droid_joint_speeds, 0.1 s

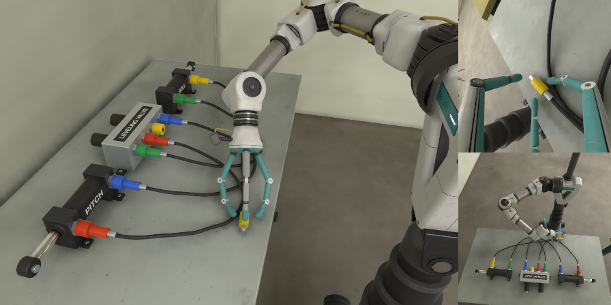R joints 98 55 -120 115 -57 40 -70, 394 -12 31, -15 65 -75, 17 -73 -67, 58, tips 0 -36 200, 25 22 198, -32 18 200. Torso joints 299. Base. Camera 295 543 644, 19 -77 -61, -97 -24 0

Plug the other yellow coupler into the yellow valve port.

[0.06, 0.02, -0.11, 0.06, 0.02, -0.06, -0.02, 0.64, 0.000, 0.010, 0.000, -0.061, -0.120, -0.003, 0.000, 0.000, 0.000, 0.010, 0.000, 0.000, 0.00]
